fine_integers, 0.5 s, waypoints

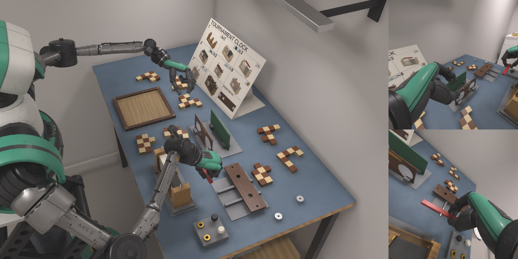R 533 -146 135, 1 0 -100, 100 -1 1, 7, tips 15 36 124, 23 57 125, 6 58 125, -10 42 56, -22 42 51. L 594 221 206, -5 -63 -77, -88 39 -26, 22, tips 15 -28 124, 24 -65 125, 7 -66 125, -10 -40 66, -22 -38 60. Base. Camera 197 -835 1096, 28 66 -70, 92 -39 0
53303,-14608,13541,22229,22093,28,730,1464,3551,12405,2329,5741,12542,626,5821,12451,-1017,4224,5614,-2189,4153,5107,59412,22128,20610,13390,-22747,7703,2208,1511,-2819,12418,2355,-6495,12532,652,-6558,12499,-982,-4048,6619,-2156,-3850,5986,0,0,0

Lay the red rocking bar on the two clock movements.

44779,-8652,14973,22259,22157,-61,0,1684,4878,11951,2196,4981,12266,613,5282,12240,-1026,4250,5585,-2150,4154,5100,59384,22123,20601,13397,-22748,7701,2193,1526,-2805,12420,2348,-6550,12548,655,-6518,12510,-985,-4064,6621,-2136,-3844,5985,15,9,-2
